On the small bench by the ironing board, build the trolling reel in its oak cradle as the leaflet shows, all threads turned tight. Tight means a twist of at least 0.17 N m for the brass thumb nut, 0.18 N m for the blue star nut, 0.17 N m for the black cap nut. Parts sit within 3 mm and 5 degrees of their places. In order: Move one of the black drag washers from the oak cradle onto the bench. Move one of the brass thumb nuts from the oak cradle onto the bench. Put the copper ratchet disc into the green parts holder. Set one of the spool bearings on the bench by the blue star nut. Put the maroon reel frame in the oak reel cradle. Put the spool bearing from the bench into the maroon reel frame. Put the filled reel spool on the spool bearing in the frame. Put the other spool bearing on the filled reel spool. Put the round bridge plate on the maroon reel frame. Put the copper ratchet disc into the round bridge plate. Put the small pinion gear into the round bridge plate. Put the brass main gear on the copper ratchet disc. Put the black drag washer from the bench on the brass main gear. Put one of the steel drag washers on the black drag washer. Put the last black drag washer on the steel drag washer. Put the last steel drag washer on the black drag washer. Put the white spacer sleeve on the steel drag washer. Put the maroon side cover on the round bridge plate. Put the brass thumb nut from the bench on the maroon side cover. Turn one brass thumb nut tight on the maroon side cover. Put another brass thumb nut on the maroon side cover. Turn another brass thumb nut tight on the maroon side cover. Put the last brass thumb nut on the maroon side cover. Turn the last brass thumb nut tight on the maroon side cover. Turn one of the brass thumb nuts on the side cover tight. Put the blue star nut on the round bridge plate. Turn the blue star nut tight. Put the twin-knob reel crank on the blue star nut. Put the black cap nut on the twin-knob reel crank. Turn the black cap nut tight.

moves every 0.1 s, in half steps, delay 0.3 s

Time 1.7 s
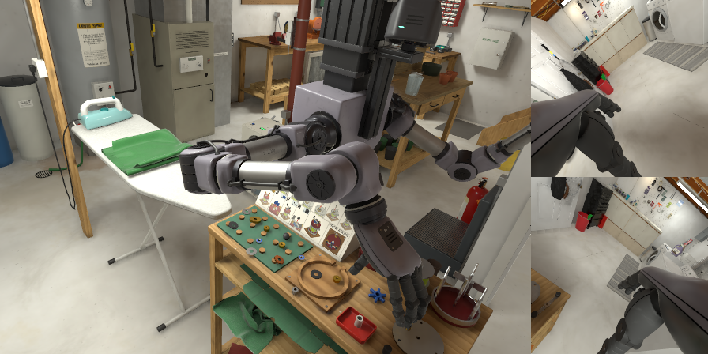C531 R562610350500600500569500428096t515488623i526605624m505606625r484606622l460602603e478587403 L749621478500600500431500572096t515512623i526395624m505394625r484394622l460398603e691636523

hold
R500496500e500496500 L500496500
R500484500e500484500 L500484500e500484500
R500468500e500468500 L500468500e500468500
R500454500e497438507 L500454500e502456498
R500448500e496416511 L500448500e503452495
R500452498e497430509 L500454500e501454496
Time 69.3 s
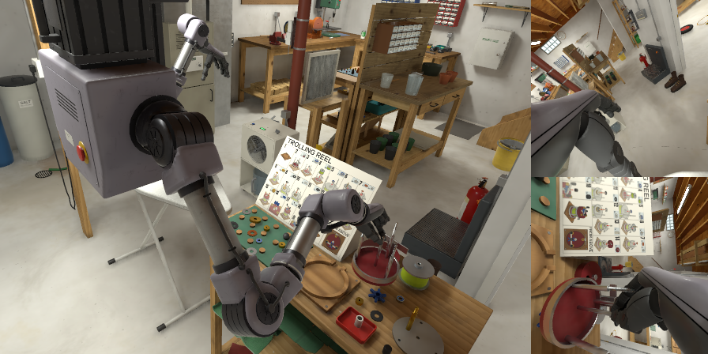C531 R589651432565574483525500597000t516542623i521550625m505554626r488543556l472540551e505635355 L457595610500600500427500431096t515512623i526395624m505394625r484394622l460398603e412609552

R398524521
R422530517
R459538509
R488534502t501524489m500478486
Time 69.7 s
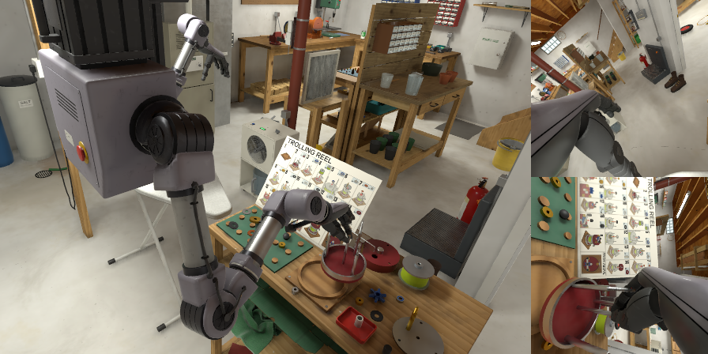C531 R568655436565574484524499597000t516542623i521550625m505554626r488543556l472540551e482648366 L457595610500600500427500431096t515512623i526395624m505394625r484394622l460398603e412610552

R500518500
R500504500500498500500
R500498500
hold
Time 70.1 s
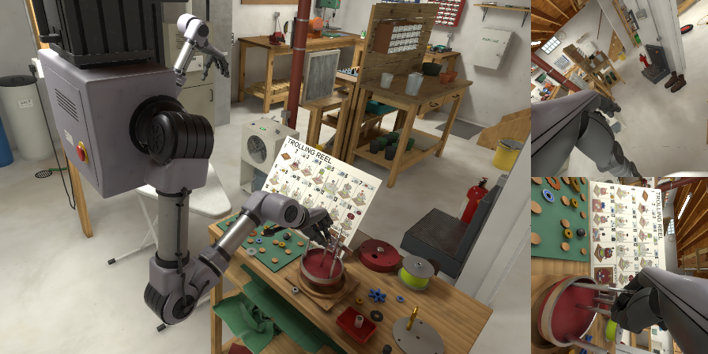C531 R557662438565574484524500597000t516542623i521550625m505554626r488543556l472540551e463653376 L457595610500600500427500431096t515512623i526395624m505394625r484394622l460398603e412610552

hold
hold
hold
hold
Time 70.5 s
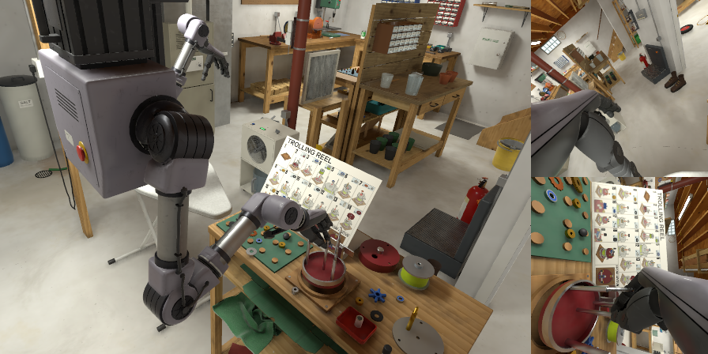C531 R557663438565574484524500597000t516542624i521550624m505554626r488543556l472540551e463653376 L457595610500600500427500431096t515512623i526395624m505394625r484394622l460398603e412610552

hold
hold
hold
hold
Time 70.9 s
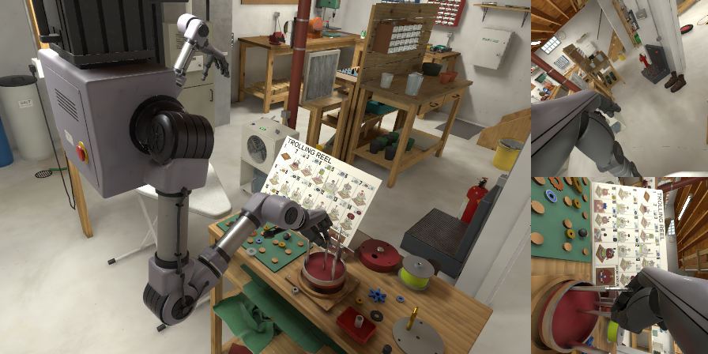C531 R557663438565574484523500597000t515541624i521550624m505554626r488543556l472540551e463653376 L457595610500600500427500431096t515512623i526395624m505394625r484394622l460398603e412610552

R502502498500498498500
R504506497500496498500m500478485
R504510497500494500500
R502508500502492500500
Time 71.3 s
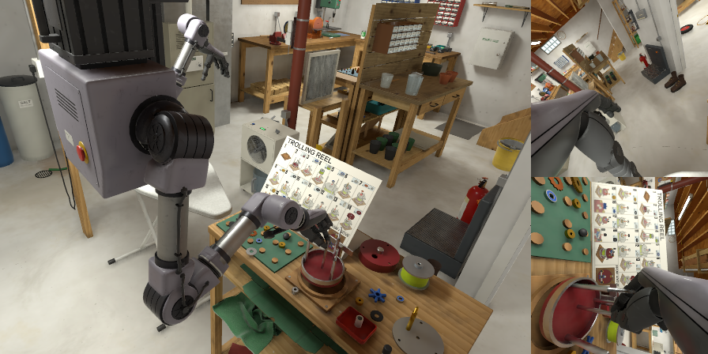C531 R557663438565574484523500597000t515542624i521550624m505554626r488543556l472540551e463653376 L457595610500600500427500431096t515512623i526395624m505394625r484394622l460398603e412610552

R500504498
hold
hold
hold
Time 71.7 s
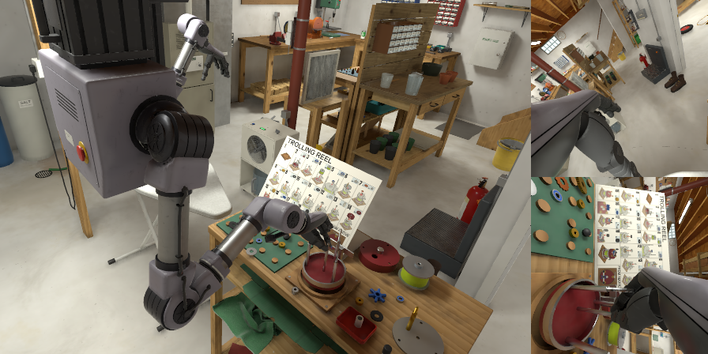C531 R558665438566574487520500598000t516541624i521550624m505554626r488543556l472540551e465652371 L457595610500600500427500431096t515512623i526395624m505394625r484394622l460398603e412610552

hold
hold
hold
hold
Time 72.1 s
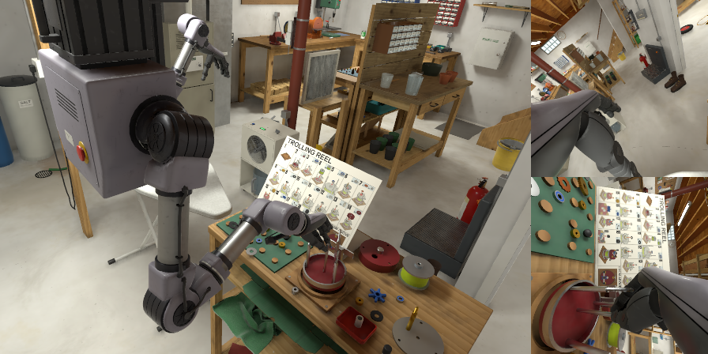C531 R557665438566574488519500598000t515541624i521550624m505554626r488543556l472540551e465651370 L457595610500600500427500431096t515512623i526395624m505394625r484394622l460398603e412610552

hold
R502502498
R503508495t500524489m500477484
R501512494
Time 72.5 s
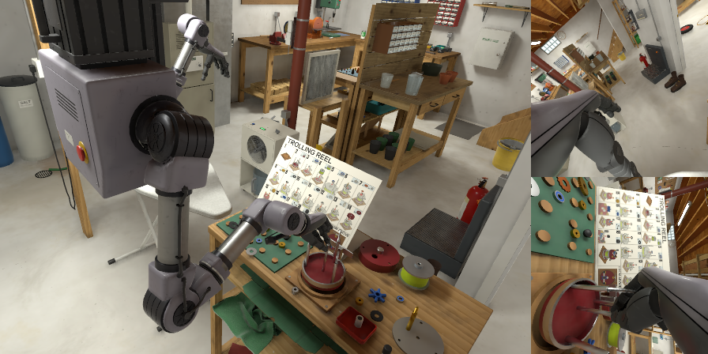C531 R557665438566574488519500598000t515541624i521550624m505554626r488543556l472540551e465651370 L457595610500600500427500431096t515512623i526395624m505394625r484394622l460398603e412610552

R497512496
R498510498498500500500
R500508502
R505506505496500503500
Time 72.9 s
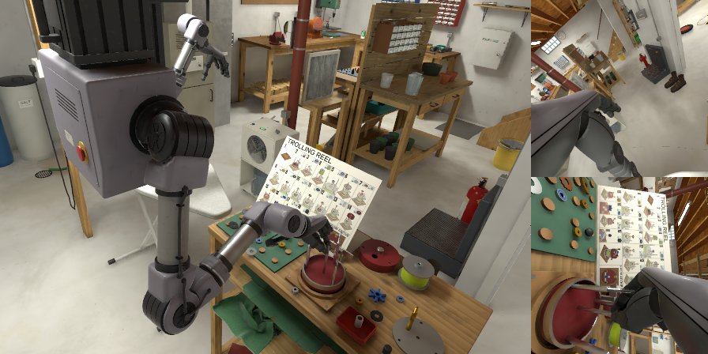C531 R558667437566574488519500598000t515541624i521550624m505554626r488543556l472540551e465651368 L457595610500600500427500431096t515512623i526395624m505394625r484394622l460398603e412610552

R507504507493500507500
hold
R502498502
hold
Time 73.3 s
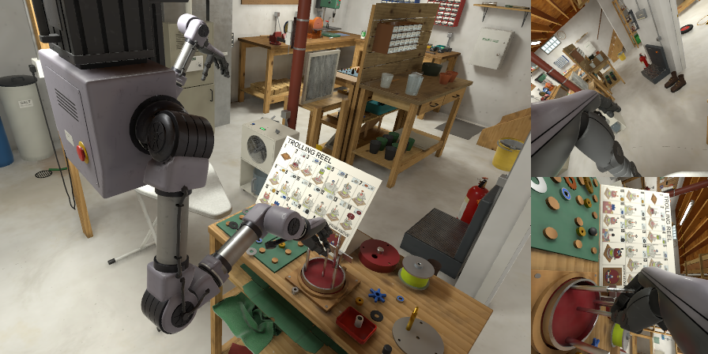C531 R558669437565575486519501598000t515541624i521549624m505554626r488543556l472540551e465651370 L457595610500600500427500431096t515512623i526395624m505394625r484394622l460398603e412610552

hold
R500500500t500518493i499490496m500482489
Rt500506498i500497499m500493497
Rt500499500i500501500m500501500
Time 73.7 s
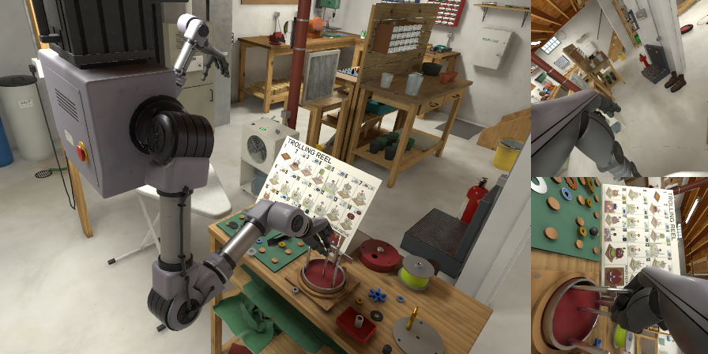C531 R558670438563576485519504598000t515541624i521549624m505554626r488543556l472540551e467652372 L457595610500600500427500431096t515512623i526395624m505394625r484394622l460398603e412610552

hold
Ri500501500
Rt500499500m500500499
Rt500497500i500503500m500503500
Rt499492500i501508500m500507499r500499503l500499502
Rt499489500i501511500m500509499r500498506l500499504
Rt500492500m500505499r500497507l500499504
Rt500497500r500498506l500499505
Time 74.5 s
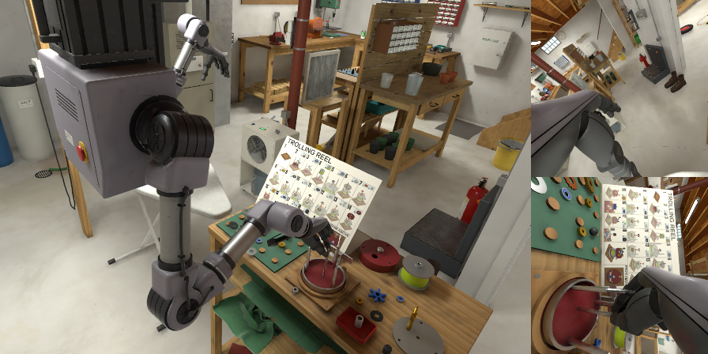C531 R558670438563576485519504598002t515538624i521553625m505557626r488543556l472540551e466652372 L457595610500600500427500431096t515512623i526395624m505394625r484394622l460398603e412610552

Rt500501500r500499504l500499504
Rr500500503l500499504
hold
hold
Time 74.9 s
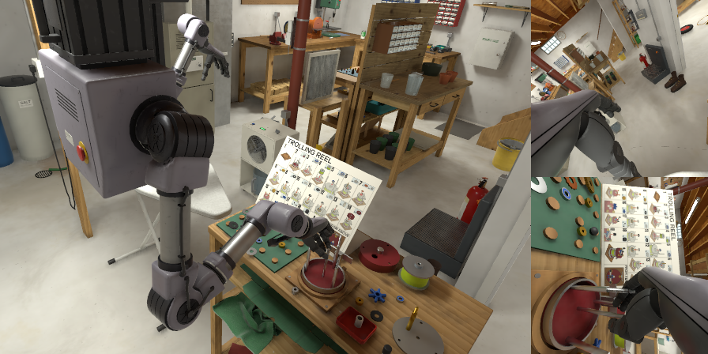C531 R558670438563576485519504598019t515529624i522563625m505564625r489540563l473538556e466652372 L457595610500600500427500431096t515512623i526395624m505394625r484394622l460398603e412610552

R500480500
R500460500
R500452500
R500458500
R500472500
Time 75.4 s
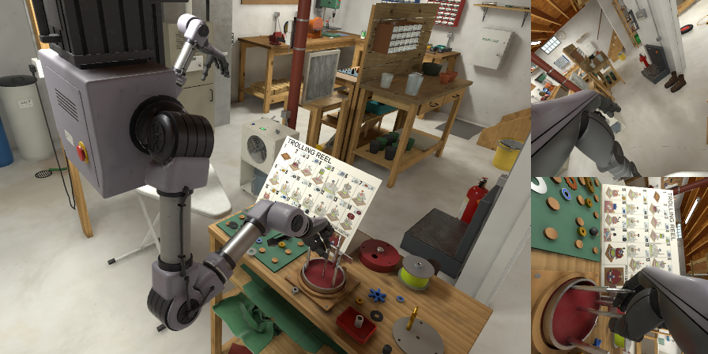C531 R558668438563576485519504598018t515530624i522563625m505564625r489540566l473538559e467652372 L457595610500600500427500431096t515512623i526395624m505394625r484394622l460398603e412610552

hold
hold
hold
Ri500501500
